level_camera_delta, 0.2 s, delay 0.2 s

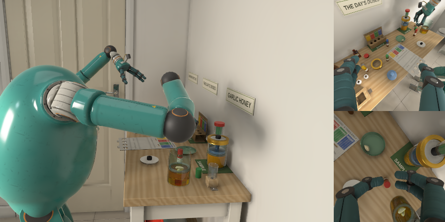R 88 333 1005, 30 93 20, 86 -17 -48, 21, tips 0 -20 129, 12 18 131, -12 18 131. L -173 175 1439, 66 63 -41, -56 5 -83, 126, tips 0 75 145, 12 -74 147, -12 -74 147. Base. Camera 466, 1 23 97, 100 -4 0

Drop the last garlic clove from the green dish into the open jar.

R516528583479455526500t500500500i500500500m500500500 L500500500500500500500 B500500500
